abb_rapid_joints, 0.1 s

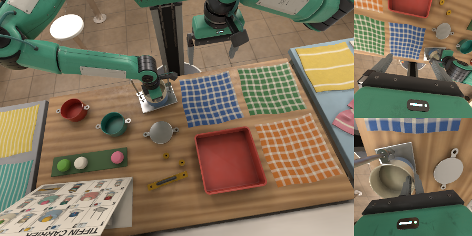R joints 85 32 -116 117 -109 66 -11, 441 -110 98, 0 0 -100, 98 19 0, 11. L joints 77 28 -61 114 88 -115 82, 492 95 379, 0 0 -100, 0 -100 0, 110. Torso joints 743. Base. Camera 816 -29 763, -36 -1 -93, 14 99 -6
T_ROB_R: MoveAbsJ [84.5,32.2,-116.2,116.9,-108.9,66.5,-11.3], vmax, fine, tool0;
T_ROB_R: g_MoveTo 11.0;
T_ROB_L: MoveAbsJ [77.0,28.3,-60.9,114.1,88.2,-115.4,82.4], vmax, fine, tool0;
T_ROB_L: g_MoveTo 110.0;
Set_torso [743.1];
Set_base [0.0,0.0,0.0];

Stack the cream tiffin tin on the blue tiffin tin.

T_ROB_R: MoveAbsJ [84.5,32.3,-116.2,116.9,-108.8,66.4,-11.5], vmax, fine, tool0;
T_ROB_R: g_MoveTo 21.6;
Set_base [0.2,-0.2,0.0];
